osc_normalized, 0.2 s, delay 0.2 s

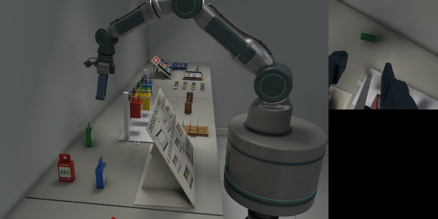R 733 -59 217, 14 4 -99, 34 -94 0, 63. Base. Camera 127 1090 611, 25 -90 -34, -96 -27 1

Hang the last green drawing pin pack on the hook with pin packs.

[0.070, 0.107, -0.171, 0.000, 0.002, 0.012, -0.40, 0.000, 0.000, 0.000]
